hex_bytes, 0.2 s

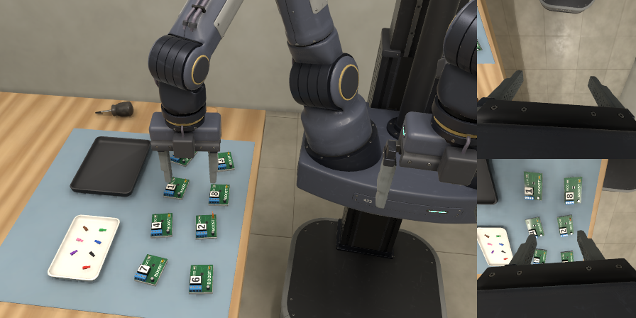R -87 573 599, 0 100 0, 100 0 -3, 68. L 240 437 402, 0 100 0, 98 0 -21, 110. Camera 692, 0 67 74, 100 0 0

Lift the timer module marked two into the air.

7DE8AF99B7FC815749615800800800800800800000
